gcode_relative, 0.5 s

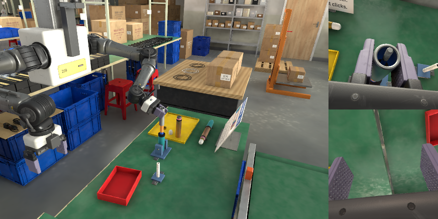R 478 -543 1034, 0 0 -100, 0 100 0, 94. L 635 5 982, 90 3 -43, 3 -100 0, 26. Base. Camera 1030 -935 1496, -34 83 -44, 92 40 3

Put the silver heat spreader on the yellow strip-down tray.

T2 G91 G1 X-0.3 Y0.3 Z111.0 A0.0 B0.0 C0.0 S20.2
